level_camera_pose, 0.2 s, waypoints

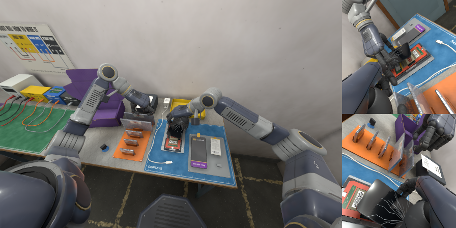R 36 480 359, -1 100 0, -93 -1 37, 70, tips 15 5 124, 23 90 126, 6 90 125, -10 42 56, -22 41 51. L -137 430 382, 0 100 0, -99 0 15, 24, tips 16 -20 106, 16 -74 108, 6 -44 74, -10 -40 66, -22 -39 60. Base. Camera 554, 0 74 67, 100 0 0
R509620340499600500407499537070t500500500i500500500m500500500r500500500l500500500 L466607346500600500401500515024t500500500i500500500m500500500r500500500l500500500 B500500500

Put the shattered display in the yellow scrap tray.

R512619345499600500415499552055t500517500i499492500m500490499 Li500501499r500500501l501500500
